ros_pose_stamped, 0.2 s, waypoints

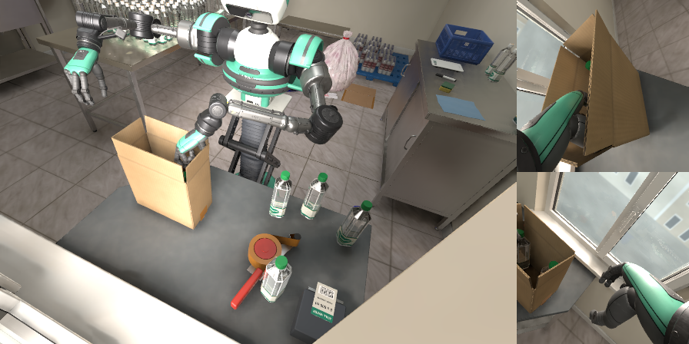R 520 -333 361, 12 12 -99, 96 25 15, 55, tips 15 12 124, 24 81 125, 6 82 125, -10 40 66, -22 39 59. L 514 17 225, 8 18 -98, -49 86 12, 30, tips 16 -26 124, 25 -70 125, 7 -73 126, -10 -42 58, -22 -41 52. Base. Camera 969 400 792, -66 -24 -72, -41 91 8
right_pose: {position: {x: 0.5202, y: -0.3326, z: 0.3609}, orientation: {x: 0.608, y: 0.790, z: 0.084, w: 0.013}}
right_gripper: {position: 0.0547}
right_thumb: {thumb_x: 0.0152, thumb_y: 0.0118, thumb_z: 0.1245}
right_index: {index_x: 0.0239, index_y: 0.0814, index_z: 0.1251}
right_middle: {middle_x: 0.0064, middle_y: 0.0817, middle_z: 0.1251}
right_ring: {ring_x: -0.0099, ring_y: 0.0403, ring_z: 0.0658}
right_little: {little_x: -0.0217, little_y: 0.0389, little_z: 0.0594}
left_pose: {position: {x: 0.5135, y: 0.0169, z: 0.2252}, orientation: {x: -0.252, y: 0.963, z: 0.077, w: 0.059}}
left_gripper: {position: 0.0301}
left_thumb: {thumb_x: 0.0161, thumb_y: -0.0262, thumb_z: 0.1239}
left_index: {index_x: 0.0250, index_y: -0.0701, index_z: 0.1254}
left_middle: {middle_x: 0.0066, middle_y: -0.0725, middle_z: 0.1257}
left_ring: {ring_x: -0.0104, ring_y: -0.0420, ring_z: 0.0575}
left_little: {little_x: -0.0217, little_y: -0.0407, little_z: 0.0522}
base: {forward: 0.0000, left: 0.0000, turn_left: 0.000}

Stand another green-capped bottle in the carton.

right_pose: {position: {x: 0.5197, y: -0.3315, z: 0.3614}, orientation: {x: 0.607, y: 0.790, z: 0.082, w: 0.013}}
right_gripper: {position: 0.0552}
right_thumb: {thumb_x: 0.0154, thumb_y: 0.0127, thumb_z: 0.1245}
right_index: {index_x: 0.0238, index_y: 0.0805, index_z: 0.1255}
right_middle: {middle_x: 0.0062, middle_y: 0.0819, middle_z: 0.1252}
right_ring: {ring_x: -0.0100, ring_y: 0.0403, ring_z: 0.0655}
right_little: {little_x: -0.0215, little_y: 0.0389, little_z: 0.0595}
left_pose: {position: {x: 0.5127, y: 0.0194, z: 0.2241}, orientation: {x: -0.253, y: 0.963, z: 0.076, w: 0.063}}
left_gripper: {position: 0.0652}
left_thumb: {thumb_x: 0.0142, thumb_y: -0.0011, thumb_z: 0.1233}
left_index: {index_x: 0.0239, index_y: -0.0813, index_z: 0.1255}
left_middle: {middle_x: 0.0065, middle_y: -0.0828, middle_z: 0.1252}
left_ring: {ring_x: -0.0104, ring_y: -0.0412, ring_z: 0.0629}
left_little: {little_x: -0.0213, little_y: -0.0399, little_z: 0.0571}
base: {forward: 0.0000, left: -0.0004, turn_left: 0.000}
